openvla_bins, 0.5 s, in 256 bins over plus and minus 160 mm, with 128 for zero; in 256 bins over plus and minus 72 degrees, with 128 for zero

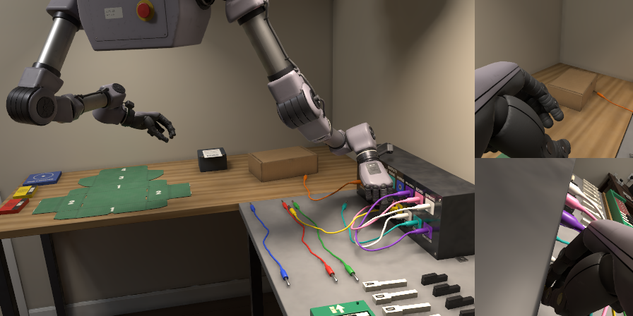R 425 145 1242, 15 96 23, 5 23 -97, 0, tips 14 38 124, 21 53 125, 5 51 126, -12 42 56, -28 40 51. L -237 -74 1471, 69 72 8, -41 48 -77, 22, tips 15 -28 124, 22 -65 125, 5 -66 125, -11 -40 66, -27 -38 59. Base. Camera 596, -6 -95 -29

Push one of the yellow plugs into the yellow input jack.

131 127 129 128 128 128 0 128 128 128 128 128 128 128 128 128 128 128 128 128 128 128 128 128 128 128 128 128 59 128 128 128 128 128 128 128 128 128 128 128 128 128 128 128 128 128 128
